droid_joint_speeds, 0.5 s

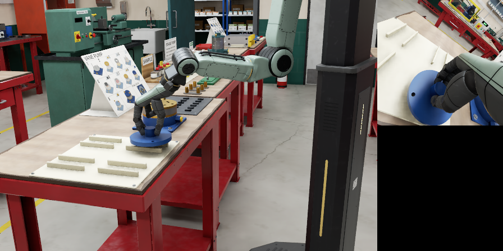R joints -62 3 98 -28 -76 49, 384 402 68, 0 0 -100, 97 24 1, 28, tips 20 31 149, 31 79 150, 7 79 150, -13 51 68. Torso joints 813. Base. Camera -507 1352 490, 58 -76 -30, -80 -60 -2

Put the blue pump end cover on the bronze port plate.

[0.03, -0.01, 0.08, 0.01, -0.07, -0.04, 0.88, 0.000, 0.000, 0.000, 0.000, 0.000, 0.000, 0.000, 0.000, 0.000, 0.000, 0.000, 0.000, 0.000, 0.000, 0.000, 0.000]
